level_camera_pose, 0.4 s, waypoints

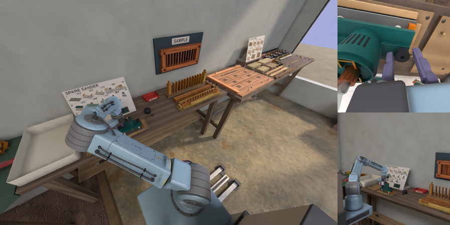R -334 619 506, 0 100 -1, -59 -1 -81, 34. Base. Camera 686, 0 70 72, 100 0 0
R417655377500600499441499419034 B500500500

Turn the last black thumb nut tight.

R413654377500600499532499405034
